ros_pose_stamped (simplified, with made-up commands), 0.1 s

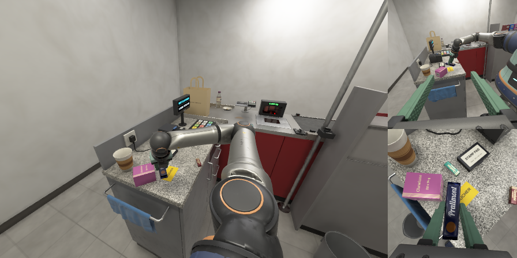R 388 -450 100, 33 -34 -88, -72 -69 -1, 30. L 427 90 312, -14 -98 -17, -99 14 -2, 80. Camera 75 -85 529, 34 -82 -45, -92 -38 0
right_pose: {position: {x: 0.3875, y: -0.4502, z: 0.1002}, orientation: {x: 0.891, y: -0.383, z: 0.226, w: 0.093}}
right_gripper: {position: 0.0303}
left_pose: {position: {x: 0.4267, y: 0.0897, z: 0.3117}, orientation: {x: 0.496, y: -0.581, z: 0.428, w: 0.483}}
left_gripper: {position: 0.0800}

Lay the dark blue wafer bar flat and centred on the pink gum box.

right_pose: {position: {x: 0.4363, y: -0.4419, z: 0.1095}, orientation: {x: 0.893, y: -0.375, z: 0.229, w: 0.092}}
right_gripper: {position: 0.0277}
left_pose: {position: {x: 0.4268, y: 0.0898, z: 0.3117}, orientation: {x: 0.496, y: -0.581, z: 0.428, w: 0.483}}
